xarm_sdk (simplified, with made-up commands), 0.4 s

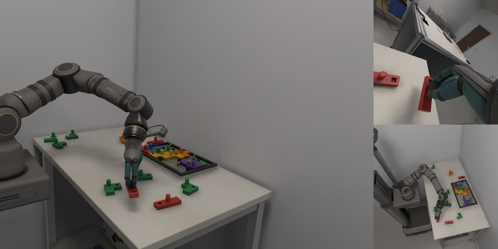R 321 -329 77, -6 -5 -100, -69 -72 8, 6, tips 13 31 105, 20 49 106, 6 50 106. Base. Camera -58 -972 435, 64 73 -25, 76 -64 7
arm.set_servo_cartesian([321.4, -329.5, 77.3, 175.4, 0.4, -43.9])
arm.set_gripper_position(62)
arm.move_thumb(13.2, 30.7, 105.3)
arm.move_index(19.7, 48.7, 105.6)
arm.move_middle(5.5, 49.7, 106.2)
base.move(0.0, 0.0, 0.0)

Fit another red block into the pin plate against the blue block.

arm.set_servo_cartesian([401.7, -259.4, 96.4, 175.4, 0.3, -21.2])
arm.set_gripper_position(0)
arm.move_thumb(12.7, 37.7, 103.2)
arm.move_index(19.3, 46.3, 104.8)
arm.move_middle(4.9, 45.0, 104.5)
